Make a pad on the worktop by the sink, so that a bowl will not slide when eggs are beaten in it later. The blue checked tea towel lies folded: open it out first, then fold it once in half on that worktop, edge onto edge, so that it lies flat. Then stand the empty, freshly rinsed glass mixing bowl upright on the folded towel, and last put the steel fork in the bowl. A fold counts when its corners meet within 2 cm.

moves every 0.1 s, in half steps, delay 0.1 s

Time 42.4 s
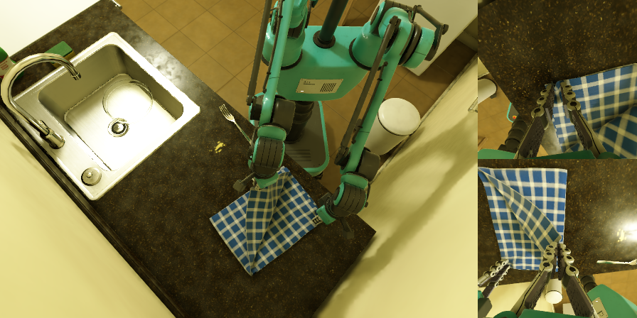C568 R522730320501600500459500591002e541626415 L575757298498600498418497442012e612654391

hold
hold
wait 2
L501488502
L501476502498500501525
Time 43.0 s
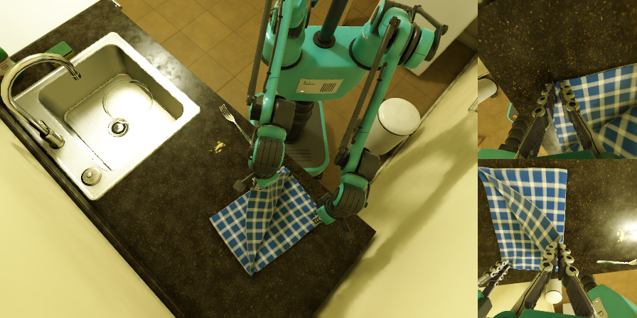C568 R522730319501600500459500591002e541626415 L575756298498600498418497442012e612655391

L501476502
hold
hold
hold
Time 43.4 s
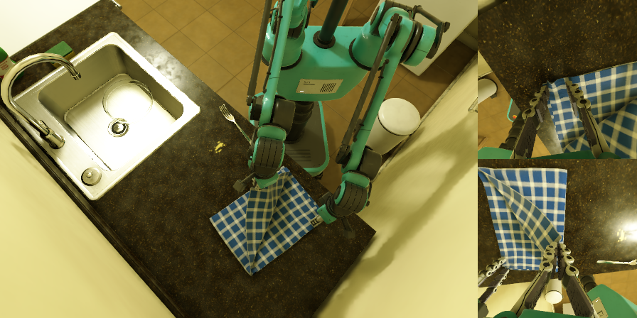C568 R522730319501600500459500591002e541626415 L575754298497600498418497442037e613653392

hold
L505498506
L508502511501498502500
L507510510
L505516506
L502514503
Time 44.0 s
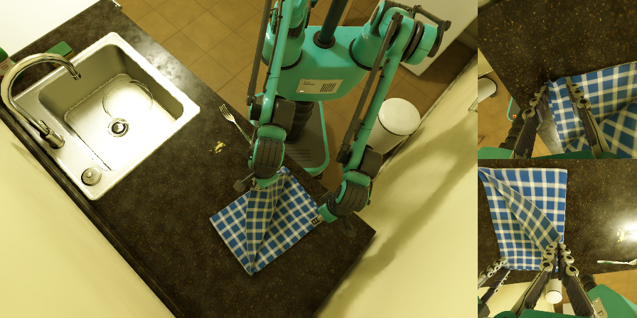C568 R522730319501600500459500591002e541626415 L576755299497600498419496442037e613653392

hold
hold
L501500502498502501495
L503500500498502501490
